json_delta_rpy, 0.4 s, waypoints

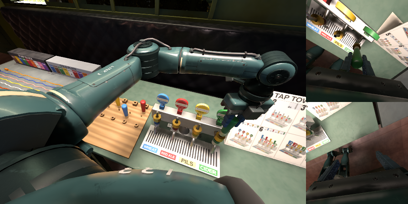R 307 -367 384, 0 0 -100, 0 -100 0, 110. L 448 -55 236, 1 0 -100, 56 -83 0, 29. Base. Head 32 45. Camera 96 43 585, 60 37 -71, 52 -85 0

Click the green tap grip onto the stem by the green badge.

{"right": {"position": {"x": 2.1, "y": -0.6, "z": -0.2}, "rotation": {"roll": 0.0, "pitch": 0.2, "yaw": 0.0}}, "left": {"position": {"x": 0.4, "y": 0.0, "z": 4.0}, "rotation": {"roll": 0.0, "pitch": 0.2, "yaw": 0.0}, "grip": 0.00}, "base": {"forward": -0.2, "left": -0.1, "turn_left": 0.0}, "head": {"pan": -0.1, "tilt": 0.0}}
